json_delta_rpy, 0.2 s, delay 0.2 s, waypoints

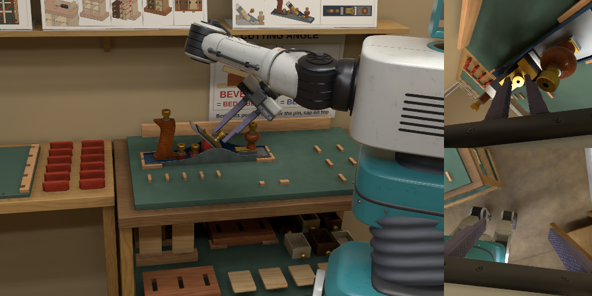R 269 -200 302, 0 0 -100, 0 -100 0, 128. L 338 502 93, -31 63 -71, -19 -77 -61, 27. Base. Camera -977 162 682, 88 23 -42, 27 -96 4

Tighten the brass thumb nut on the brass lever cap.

{"right": {"position": {"x": -0.4, "y": -0.8, "z": -0.7}}, "left": {"position": {"x": -0.3, "y": -0.4, "z": -1.0}, "rotation": {"roll": 2.8, "pitch": -7.1, "yaw": 7.6}}, "base": {"forward": -0.2, "left": -0.1, "turn_left": 0.0}}
